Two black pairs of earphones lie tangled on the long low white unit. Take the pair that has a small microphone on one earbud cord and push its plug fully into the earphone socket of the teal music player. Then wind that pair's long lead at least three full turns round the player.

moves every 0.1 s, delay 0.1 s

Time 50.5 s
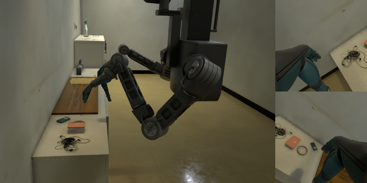C516 R456599675500600500401500484096t515488623i521606624m504606625r487607622e560589690 L457596551499600500599501514096t515512623i521394624m504394625r487393622e527615513

hold
B500496500
B500486500
B500472500
B500459500
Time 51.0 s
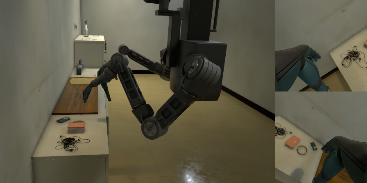C516 R455600678500600500401500484096t515488623i521606624m504606625r487607622e560589696 L456597555499600500599501514096t515512623i521394624m504394625r487393622e526615518

B500448500
B500440500
B500435500
B500435500
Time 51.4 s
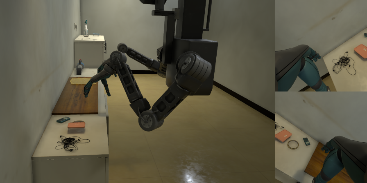C516 R451599704500600500401500484096t515488623i521606624m504606625r487607622e556589719 L452597580499600500599501514096t515512623i521394624m504394625r487393622e523615542

B500439500
B500446500
B500455500
B500466500
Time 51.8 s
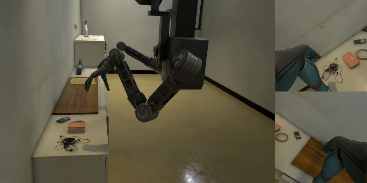C516 R448599728500600500401500484096t515488623i521606624m504606625r487607622e553589742 L449596604499600500599501514096t515512623i521394624m504394625r487393622e520615565

B500480500
hold
hold
hold
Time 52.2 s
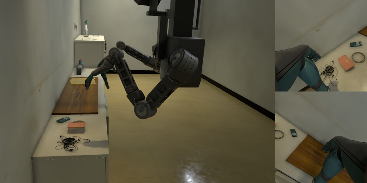C516 R447599733500600500401500484096t515488623i521606624m504606625r487607622e552589747 L448596609499600500599501514096t515512623i521394624m504394625r487393622e519615570

hold
hold
hold
hold
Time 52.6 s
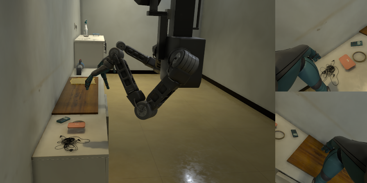C516 R447599732500600500401500484096t515488623i521606624m504606625r487607622e552589747 L448596608499600500599501514096t515512623i521394624m504394625r487393622e519615570

hold
hold
hold
R491506492500503500500t500503501i500497501m500496500r500497500
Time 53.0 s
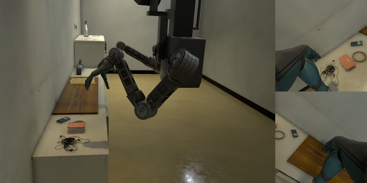C516 R447599732500600500401500484096t515488623i521606624m504606625r487607622e552589747 L448596608499600500599501514096t515512623i521394624m504394625r487393622e519615570

R480514481500505500500t500512501i500488501m500488500r500488500
R469522469500508500500m500488500r500488500
R462526464500510500500t500512500i500489500m500488500r500489500
R463524465500510501500t500505501i500499500m500498500
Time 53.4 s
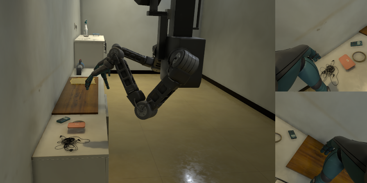C516 R439606723500600500400501493080t515499624i521594626m504595625r488595622e547586749 L448597608499600500599501514096t515512623i521394624m504394625r487393622e519615570

R468521470500509501500t501523500i500488501m500493500r500495500
R472520472500508501500t500508500i500496500m500498500
R475519475500507501500t501524497i500487499m500492499e467492498
R476518477499507501500t499490499i500503499m500499500e470524484
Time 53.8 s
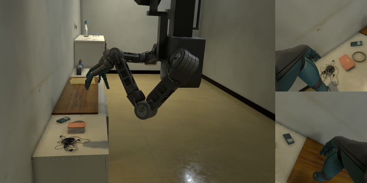C516 R426615710500600501400500506057t515515625i521585626m504589625r488589622e532575753 L448596608499600500599501514096t515512623i521394624m504394625r487393622e519615570

R476518475499507500500m500501500e471541475
R471521470499508500500e466542468
R465525466500510500500e460540460
R460529461500511500500i500501500
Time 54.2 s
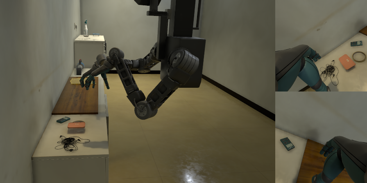C516 R413625697500600500402501519068t514506624i521588625m504589625r488589622e514592739 L448597608499600500599501514096t515512623i521394624m504394625r487393622e519615570

R458530458500511500500
R459530458500511500500
R460530460501511501500
R460531461501511501500
